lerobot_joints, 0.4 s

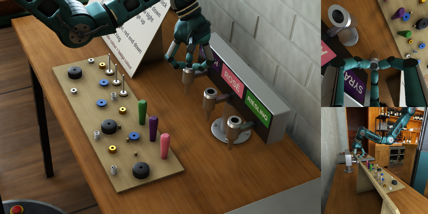R joints -45 31 80 -35 -90 -124, 474 307 168, 0 0 -100, -96 30 0, 21, tips 0 -20 136, 16 9 136, -16 9 136. Torso joints 776. Base. Camera 709 -799 1010, -20 72 -66, 95 30 4
{"j1.pos": -45.2, "j2.pos": 31.1, "j3.pos": 80.1, "j4.pos": -34.9, "j5.pos": -89.9, "j6.pos": -124.3, "grip.pos": 14, "thumb_x.pos": 0.0, "thumb_y.pos": -19.7, "thumb_z.pos": 135.9, "index_x.pos": 16.0, "index_y.pos": 9.3, "index_z.pos": 135.6, "middle_x.pos": -16.0, "middle_y.pos": 9.2, "middle_z.pos": 135.9, "t1.pos": 776.5, "forward.pos": 0.0, "left.pos": 0.0, "turn_left.pos": 0.0}

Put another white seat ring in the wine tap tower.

{"j1.pos": -45.6, "j2.pos": 30.8, "j3.pos": 81.6, "j4.pos": -34.7, "j5.pos": -90.7, "j6.pos": -125.3, "grip.pos": 16, "thumb_x.pos": 0.0, "thumb_y.pos": -20.1, "thumb_z.pos": 135.9, "index_x.pos": 17.4, "index_y.pos": 10.5, "index_z.pos": 136.6, "middle_x.pos": -17.5, "middle_y.pos": 10.0, "middle_z.pos": 135.8, "t1.pos": 776.5, "forward.pos": -0.2, "left.pos": 0.0, "turn_left.pos": 0.0}
